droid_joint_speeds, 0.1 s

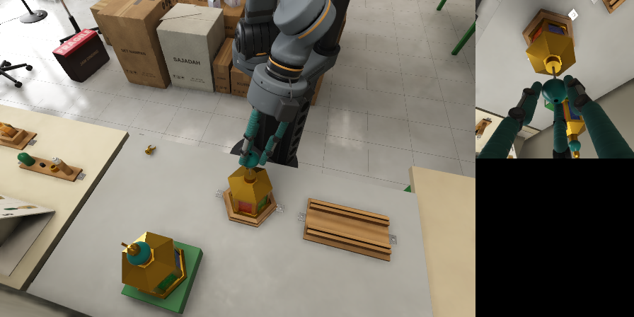R joints -33 -26 4 119 -38 58 28, 436 310 245, 34 -1 -94, -44 88 -17, 42. Torso joints 777. Base. Camera 681 537 718, -37 -42 -83, -73 69 -2

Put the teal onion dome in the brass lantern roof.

[-0.01, 0.00, 0.07, 0.06, -0.01, -0.14, 0.12, 0.74, 0.000, 0.000, 0.000, 0.00]
